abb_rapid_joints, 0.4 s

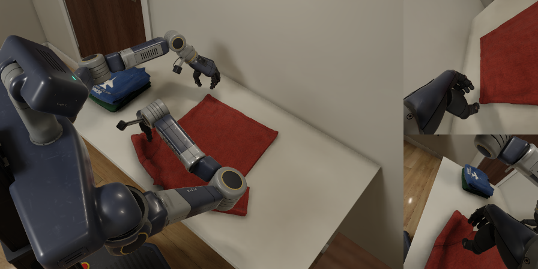R joints -2 71 -81 95 61 -65 17, 333 189 907, 0 0 -100, 20 98 0, 39, tips 15 20 124, 21 74 125, 4 74 125, -12 74 122, -27 76 109. L joints 44 73 -71 56 83 -62 -43, 660 292 892, 10 9 -99, -71 70 0, 34, tips 15 -22 124, 21 -71 125, 4 -71 125, -12 -71 122, -28 -73 110. Torso joints 535. Base. Camera 21 -604 1897, 36 53 -77, 82 -57 0
T_ROB_R: MoveAbsJ [-2.5,71.0,-80.6,95.0,61.3,-64.9,17.0], vmax, fine, tool0;
T_ROB_R: g_MoveTo 39.0;
T_ROB_R: Set_thumb [14.7,20.2,124.0];
T_ROB_R: Set_index [20.9,74.1,125.5];
T_ROB_R: Set_middle [4.0,74.2,125.4];
T_ROB_R: Set_ring [-12.3,74.3,121.8];
T_ROB_R: Set_little [-27.4,76.4,109.2];
T_ROB_L: MoveAbsJ [43.8,73.3,-71.0,55.8,83.4,-61.6,-42.9], vmax, fine, tool0;
T_ROB_L: g_MoveTo 33.5;
T_ROB_L: Set_thumb [15.4,-22.4,124.1];
T_ROB_L: Set_index [20.9,-71.0,125.5];
T_ROB_L: Set_middle [3.7,-70.7,125.0];
T_ROB_L: Set_ring [-12.3,-71.3,121.7];
T_ROB_L: Set_little [-27.6,-72.9,109.6];
Set_torso [535.1];
Set_base [0.0,0.0,0.0];

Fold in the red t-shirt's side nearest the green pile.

T_ROB_R: MoveAbsJ [-5.7,71.1,-80.2,92.7,63.0,-63.9,13.5], vmax, fine, tool0;
T_ROB_R: g_MoveTo 39.3;
T_ROB_R: Set_thumb [14.8,20.0,124.0];
T_ROB_R: Set_index [20.8,74.2,125.4];
T_ROB_R: Set_middle [4.0,74.5,125.3];
T_ROB_R: Set_little [-27.3,76.6,109.2];
T_ROB_L: MoveAbsJ [50.7,71.9,-70.7,60.4,81.3,-62.7,-40.7], vmax, fine, tool0;
T_ROB_L: g_MoveTo 33.3;
T_ROB_L: Set_thumb [15.3,-22.1,124.4];
T_ROB_L: Set_index [20.9,-71.4,125.6];
T_ROB_L: Set_middle [3.8,-71.1,124.9];
T_ROB_L: Set_ring [-12.7,-70.5,122.1];
T_ROB_L: Set_little [-27.6,-73.1,109.6];
Set_base [-1.9,8.7,-4.2];
